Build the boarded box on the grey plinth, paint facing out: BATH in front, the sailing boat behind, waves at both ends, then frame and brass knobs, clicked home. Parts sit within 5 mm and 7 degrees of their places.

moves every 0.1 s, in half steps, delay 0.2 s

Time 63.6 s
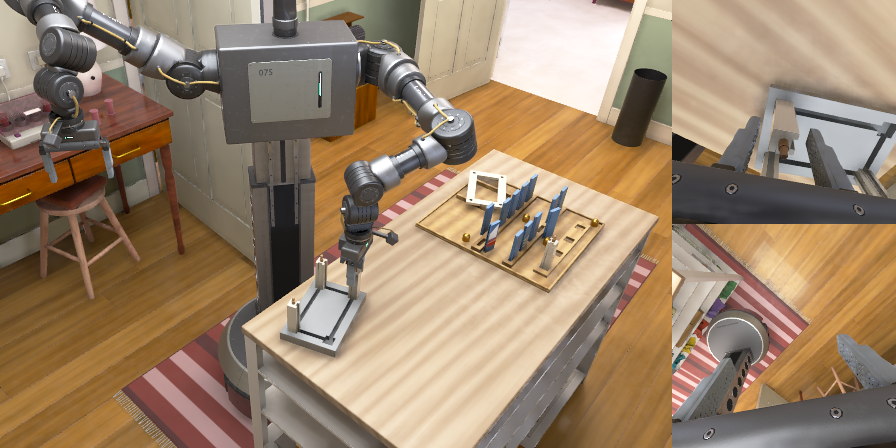C537 R366690536500600500402500479110e341604591 L523760538499600499461499408051e576666555

L573444520
L598468524501502498500
L610488528501504498500
L613502530502506501500
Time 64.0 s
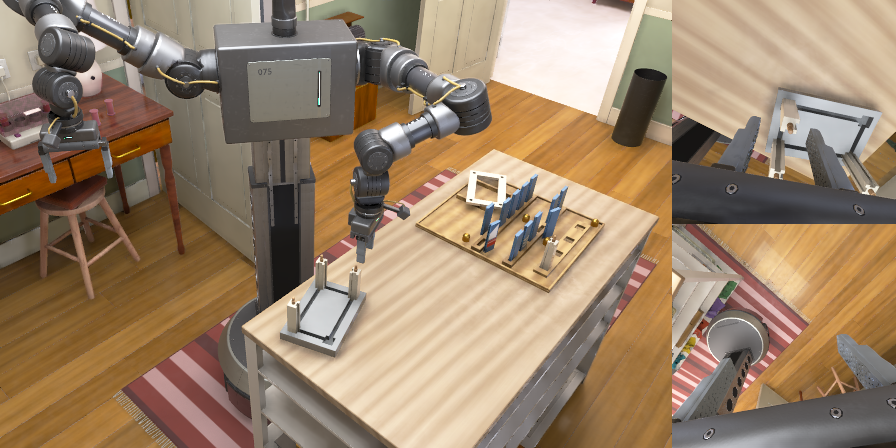C537 R366690536500600500402500479110e340604591 L529744539500600499461499408051e584650559

L615508531502508501500
L613510530500508500500e582498577
L610510531500508500500
L613510530500508500500
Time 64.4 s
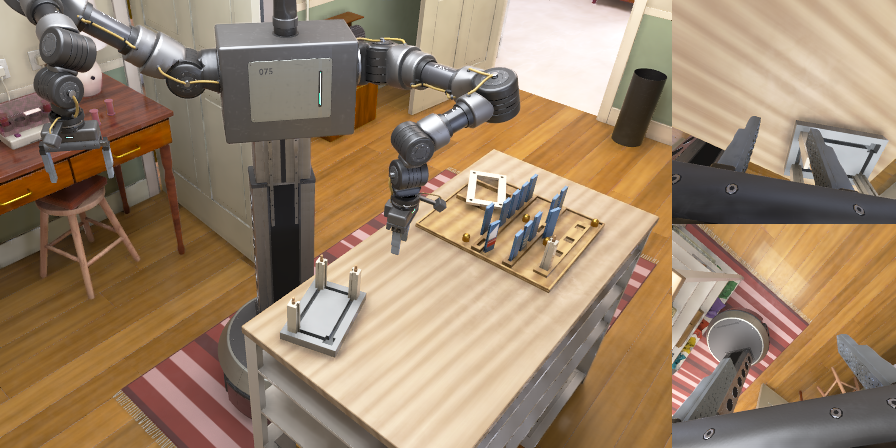C537 R366690536500600500402500479110e340604591 L554742546499600500458500409051e603649572

L615512531501508498500
L615512531501508498500
L613512530500508500500e550504585
L611510529500508500500e543502581
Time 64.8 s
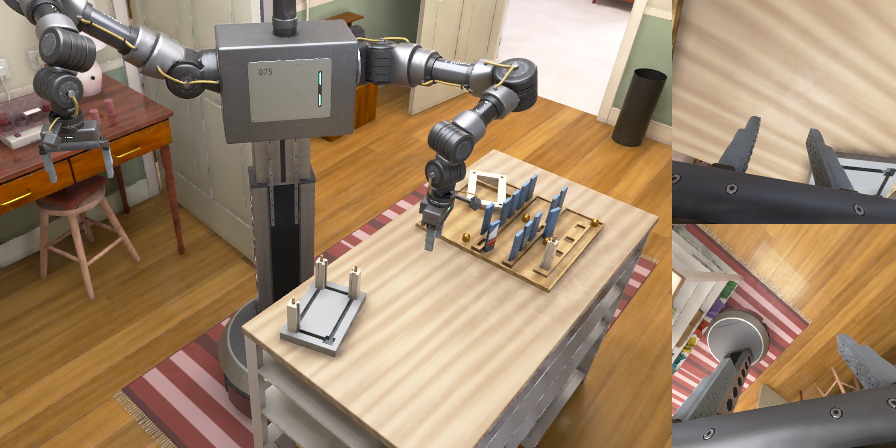C537 R366690536500600500402500479110e340604591 L576743552499600500453500412051e617650589

L611510529498508499500e536504578
L613510530499508497500e533512576
L613512530501508498500e528516571
L613510530501508498500
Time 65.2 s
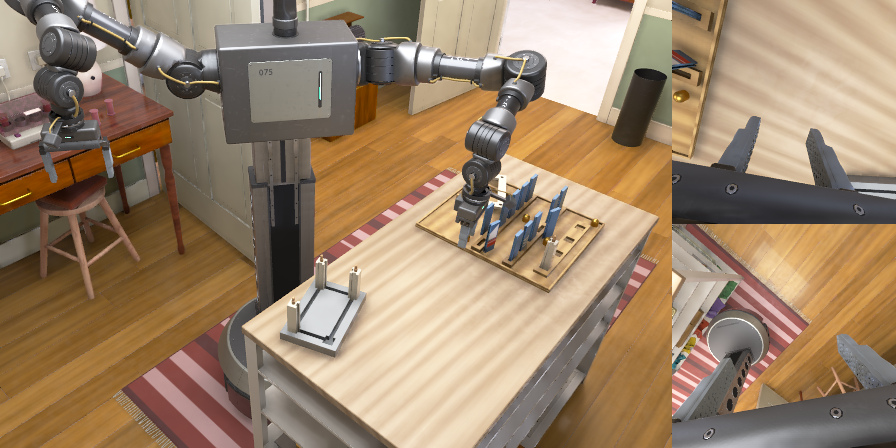C537 R366689536500600500402500479110e340604591 L599745557499600500448499415051e627651606

L613510530500510500500
L613512530500510500500
L613512530501508498500
L613512530501508498500
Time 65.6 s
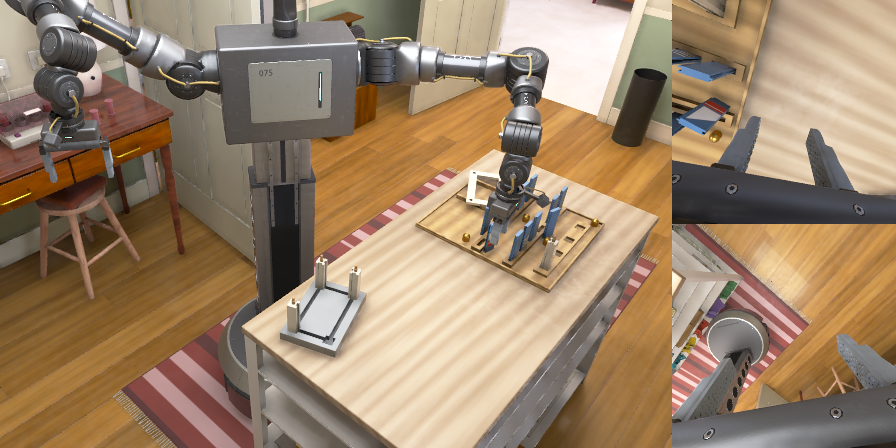C537 R366689536500600500402500479110e341604591 L622747563499600500443500418051e631654618

L611510529499508497500e504500518
L608510527
L602508524498504499500
L579508521
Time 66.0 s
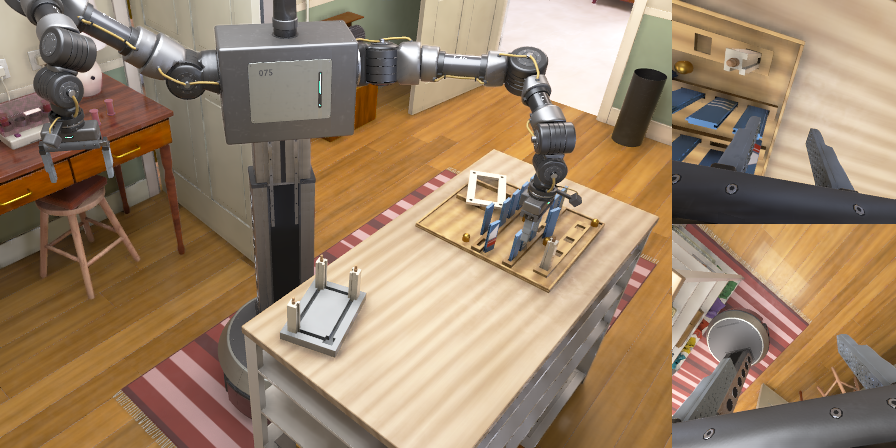C537 R366689536500600500402500479110e341604591 L644749570499600500438500421051e633656624

L553506514501502498500
L526504507
L511502501
hold
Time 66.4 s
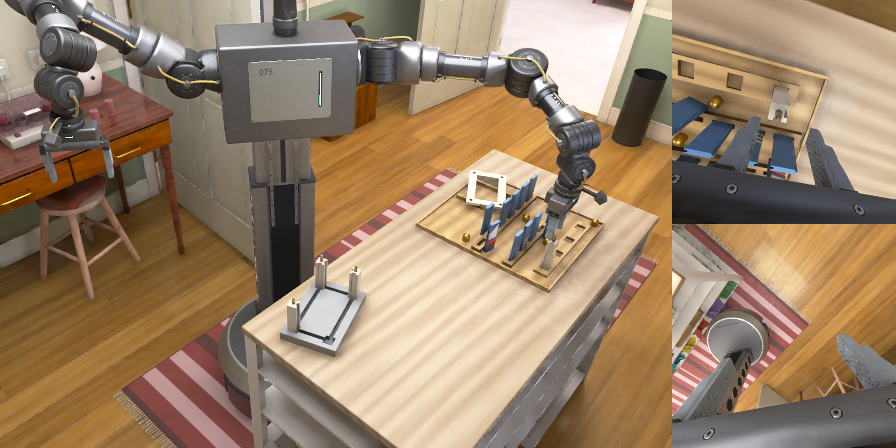C537 R367690536500600500402500479110e340604591 L661750574499600500437499423051e632657623

hold
hold
L500522500
L497542501e499528497
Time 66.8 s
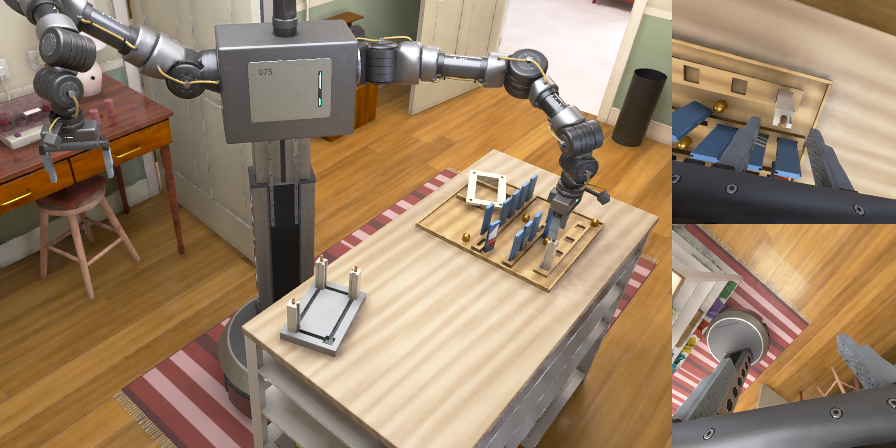C537 R366690536500600500402500479110e340604591 L662750574500600500437500423051e632657622

L497560501
L500568500
L500572500
L500572500
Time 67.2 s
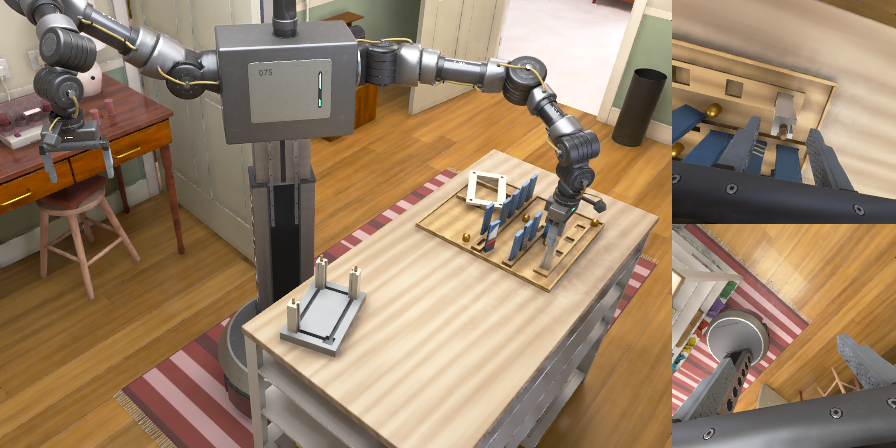C537 R366690536500600500402500479110e341604591 L662758574500600500437500423051e632662621

L500562500
L500548500
L500528500
hold
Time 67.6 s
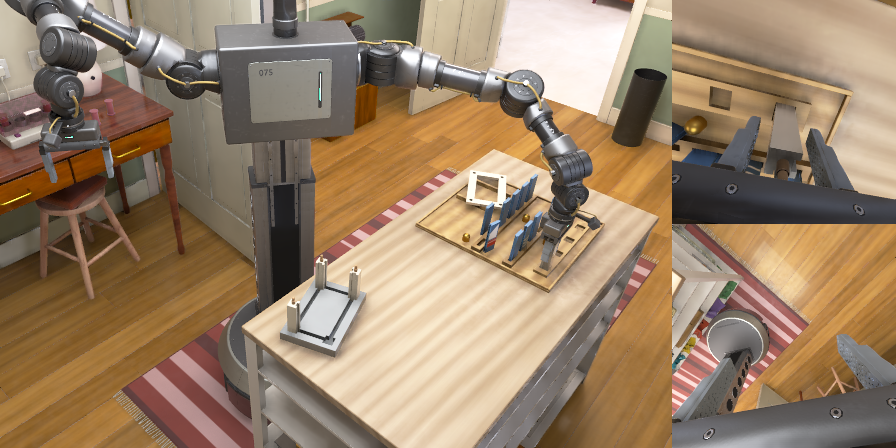C537 R366689536500600500402500479110e341604591 L662772574500600500437500423051e631669617

hold
L499502502500500500460
L500502500500500500460
L500502500500500500460
hold
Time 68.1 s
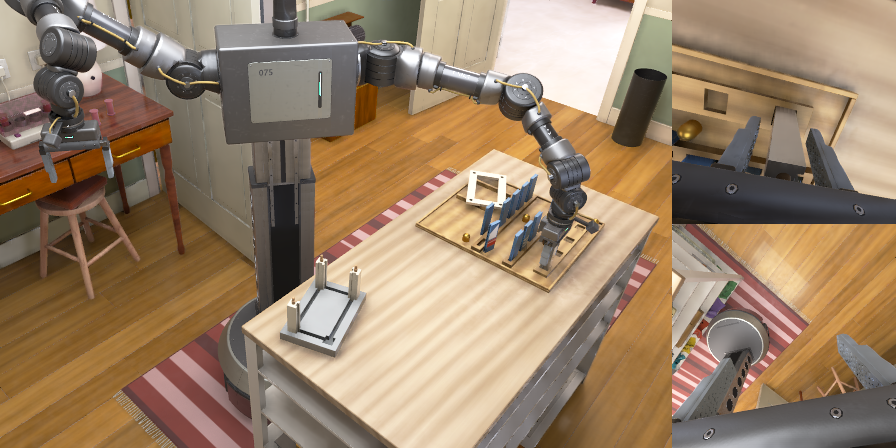C537 R366690536500600500402500479110e341604591 L662774574500600500437500423051e630671616

L500502500500500500463
hold
hold
hold
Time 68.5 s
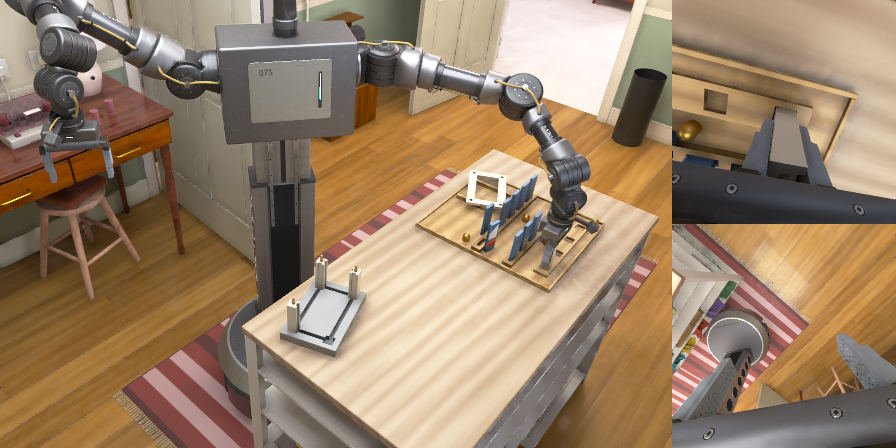C537 R366690536500600500402500479110e341604591 L662774574500600500437500423024e630671616

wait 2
L500480500
L496458498
L482440491
L459436483500502500500
L429448467500506500500
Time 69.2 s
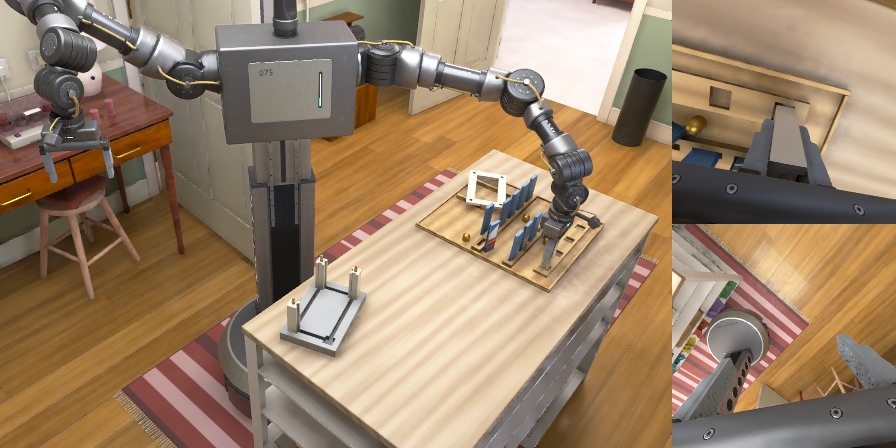C537 R367690536500600500402500479110e341604591 L662768574500600500437500423024e631668617

L406466455500510500500
L394484447502516501500e493482474
L391496445501522503500e491488461
L391500445499528502500e486490457
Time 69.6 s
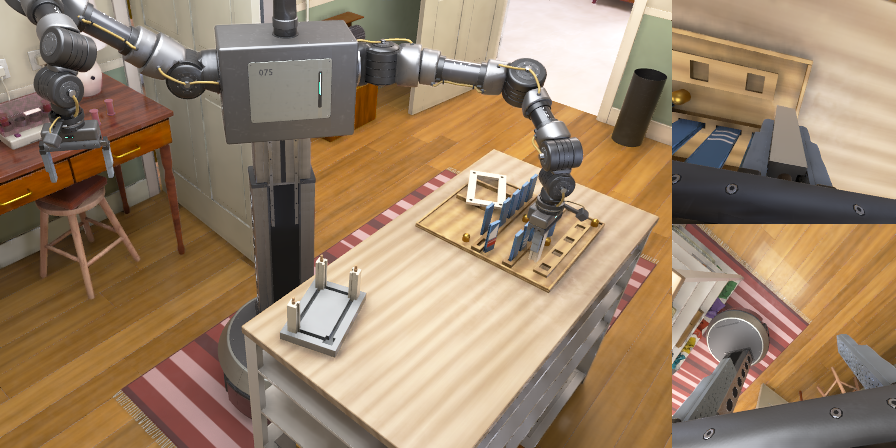C537 R366689536500600500402500479110e341604591 L647759567501600500433500426024e632663620

L390502447500530500500
L390502447500532500500
L390502447500532500500
L390500447499530502500
